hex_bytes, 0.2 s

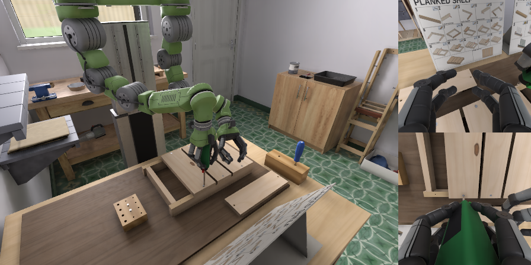R 15 490 603, 3 100 0, 80 -2 60, 18, tips 21 -16 144, 18 18 146, -18 16 145, -18 -17 145. L 138 516 649, 19 58 -79, -97 0 -23, 30, tips 18 23 147, 18 -23 147, -18 -23 147, -18 23 147. Base. Camera 700, -1 52 86, 100 1 0

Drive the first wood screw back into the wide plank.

7FD805819800800800F98800800800800800800800800800800800800800800800800800800C3E800800800800800800800800800800800800800800800
